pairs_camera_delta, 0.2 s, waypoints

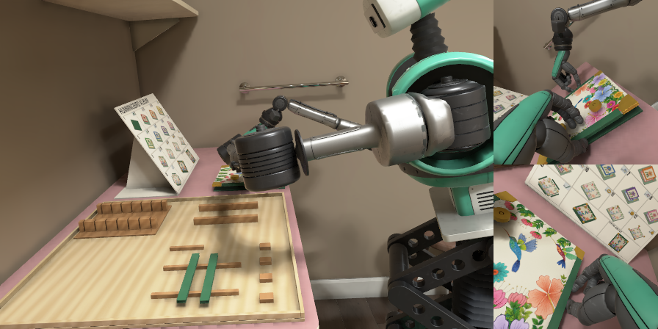R 20 -6 1410, 7 96 26, -99 5 9, 4, tips 14 33 124, 15 61 126, 6 44 75, -10 40 66, -22 39 59. L 6 42 1204, 9 76 65, -5 65 -76, 22, tips 15 -27 125, 23 -64 126, 6 -64 125, -10 -41 64, -22 -40 58. Base. Camera 385, -7 -96 -26

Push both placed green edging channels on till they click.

R: position x=+0 y=+1 z=-1 rotation rx=+0.0 ry=-0.1 rz=+0.0 grip=+1 thumb thumb_x=+2 thumb_y=-1 thumb_z=+0 index index_x=-1 index_y=+1 index_z=+0 middle middle_x=+0 middle_y=+0 middle_z=+0 ring ring_x=+0 ring_y=+0 ring_z=+0 little little_x=+0 little_y=+0 little_z=+0 | L: position x=+0 y=+0 z=+0 rotation rx=+0.1 ry=+0.0 rz=+0.0 grip=-2 thumb thumb_x=+0 thumb_y=-3 thumb_z=-1 index index_x=+0 index_y=+0 index_z=+0 middle middle_x=+0 middle_y=+0 middle_z=+0 ring ring_x=+0 ring_y=+0 ring_z=+2 little little_x=+0 little_y=+0 little_z=+0 | base forward=+0 left=+0 turn_left=+0.0
